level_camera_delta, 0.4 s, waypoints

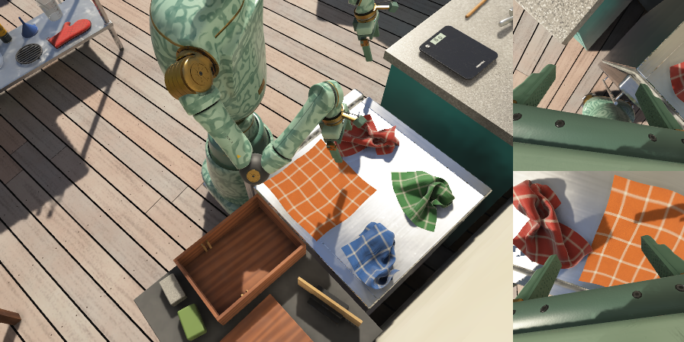R 156 1034 651, 29 95 -10, -34 1 -94, 110. L 297 1035 1042, 28 95 -11, -33 -1 -94, 110. Base. Camera 1177, -9 87 48, 99 10 0

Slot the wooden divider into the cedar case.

R470498407500508501484 L500500500
